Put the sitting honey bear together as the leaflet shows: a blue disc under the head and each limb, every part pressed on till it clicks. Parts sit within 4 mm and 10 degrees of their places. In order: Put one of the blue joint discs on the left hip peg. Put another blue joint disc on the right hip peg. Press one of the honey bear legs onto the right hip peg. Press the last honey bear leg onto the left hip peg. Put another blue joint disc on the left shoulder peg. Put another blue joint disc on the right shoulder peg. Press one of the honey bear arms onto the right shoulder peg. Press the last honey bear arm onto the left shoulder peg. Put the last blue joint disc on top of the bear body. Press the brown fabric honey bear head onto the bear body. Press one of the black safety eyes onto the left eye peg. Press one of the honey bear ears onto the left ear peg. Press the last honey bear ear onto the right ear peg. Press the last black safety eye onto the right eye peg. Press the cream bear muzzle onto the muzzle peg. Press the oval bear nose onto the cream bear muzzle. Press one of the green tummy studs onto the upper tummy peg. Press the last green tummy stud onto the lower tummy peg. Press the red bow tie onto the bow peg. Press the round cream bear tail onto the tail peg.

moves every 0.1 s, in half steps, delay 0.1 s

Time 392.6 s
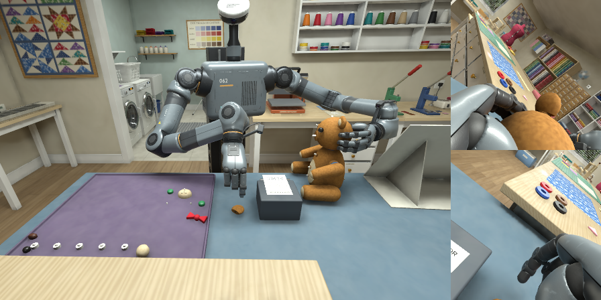C525 R509597388499600500498500400021t517520623i526572625m506544575r487540567e435585450 L592566420401501515515498599096t516520619i528407626m506402626r483408622e632562525

R503492503495456512500 Li500529499m499515499r497506500
R504500505493446516500 Li500529499m499515500r497506500
R505510506493442516500 Li500529499m499515500r497505500
R505516509493442516500 Li500529499m499515500r497504500
R504522507493444516500 Li500529499m499515500r497504500
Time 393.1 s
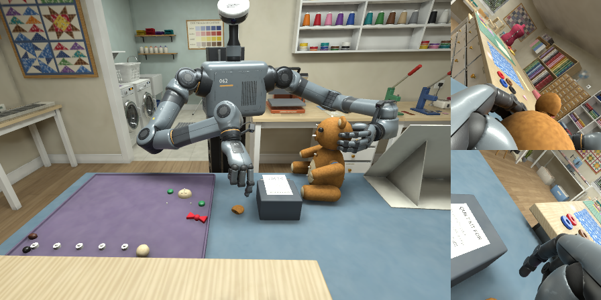C525 R509596389490599493535497406035t517511623i527581625m506544575r487540567e427580448 L592566420401501515515498599096t516520619i528407626m506402626r483408622e632562525

R502524506495452512500 Li500528499m499515500r497504500
R501526504495462510500 Li500529499m499515500r497504500
R501522502497476505500 Li500529499m499515500r497504500
R500512500500490503500 Li500529499m499515500r497504500
Li500529499m499515500r497504500
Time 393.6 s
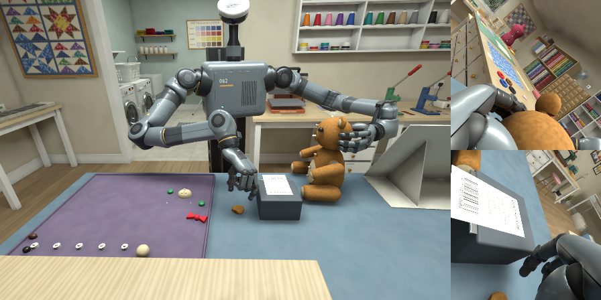C525 R510602390483597481573500432035t517511623i527581625m506544575r487540567e420576450 L592566420401501515515498599096t516520619i528407626m506402626r483408622e632562525

Li500528499m499515500r497503500
Li500529499m499515500r497503500
R499508498 Li500529499m499515500r497503501
R498530494 Li500529499m499515500r497504501
R497546490 Li500528499m499515500r497505500
R495550488 Li500529499m499515500r497506500
